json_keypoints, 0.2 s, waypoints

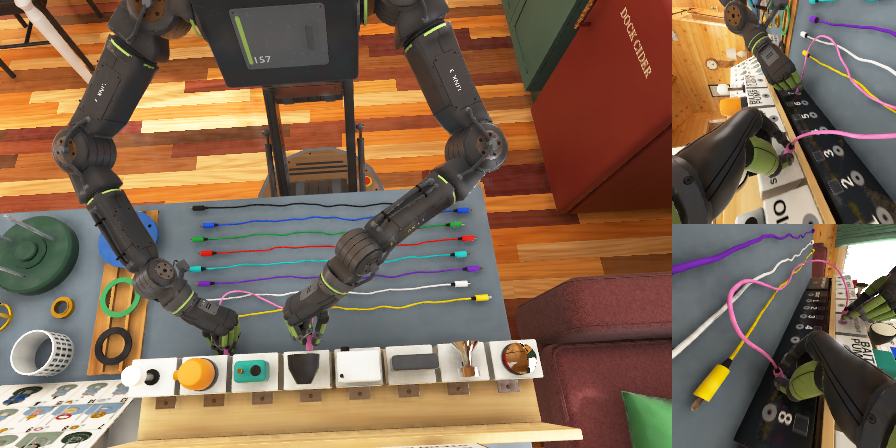R 608 -183 42, 72 1 -69, -3 100 -1, 1, tips 13 35 124, 17 56 125, 7 45 62, -10 43 56, -22 42 51. L 608 9 149, 70 -1 -71, 2 100 1, 1, tips 13 -35 124, 17 -56 125, 7 -45 63, -10 -43 56, -22 -42 51. Base. Camera 706 96 988, -37 -2 -93, 5 100 -4
{"right": {"points": [521.5, -184.5, 124.7, 608.7, -193.5, 42.0, 608.1, -172.5, 41.8], "thumb": [13.1, 34.8, 124.1], "index": [17.2, 56.2, 124.6], "middle": [6.9, 45.4, 62.3], "ring": [-9.8, 43.1, 56.3], "little": [-21.8, 41.9, 51.0]}, "left": {"points": [524.4, 10.0, 235.2, 608.6, 19.7, 149.6, 608.2, -1.3, 149.3], "thumb": [13.2, -34.5, 124.4], "index": [17.0, -55.8, 125.2], "middle": [6.9, -45.2, 62.5], "ring": [-10.0, -42.8, 56.1], "little": [-21.9, -41.7, 50.9]}, "base": [0.0, 0.0, 0.000]}

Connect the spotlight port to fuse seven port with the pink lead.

{"right": {"points": [529.2, -184.3, 126.5, 616.9, -192.6, 44.3, 616.3, -172.6, 44.0], "thumb": [17.0, 64.5, 111.1], "index": [21.2, 29.5, 110.6], "middle": [6.9, 45.4, 62.2], "ring": [-9.9, 43.3, 56.2], "little": [-21.5, 41.9, 50.8]}, "left": {"points": [531.5, 12.1, 234.5, 615.7, 21.5, 149.0, 615.4, 1.5, 148.7], "thumb": [18.2, -65.8, 110.3], "index": [21.4, -27.7, 109.6], "middle": [6.9, -45.2, 63.3], "ring": [-10.1, -43.1, 56.4], "little": [-21.5, -41.8, 50.8]}, "base": [0.1, 0.1, 0.000]}
